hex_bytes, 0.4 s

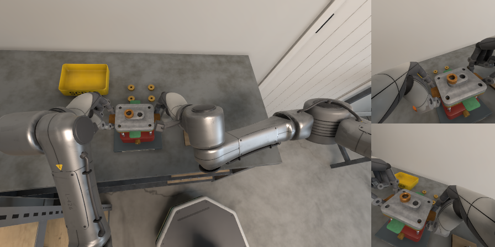R -10 524 246, -37 93 -5, -12 1 99, 14, tips 15 29 134, 16 71 135, 7 48 68, -11 45 61. L -145 521 231, 37 93 5, 12 0 -99, 13, tips 15 -29 134, 18 -71 136, 7 -47 69, -11 -45 61. Base. Camera 1506, 14 91 40, 99 -15 0

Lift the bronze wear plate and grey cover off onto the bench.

83C807768800800800FFF8008008007F88118118008008008008127FE8377FF77E800800800FFF8008008008008008008008008007F37E87F8800800800
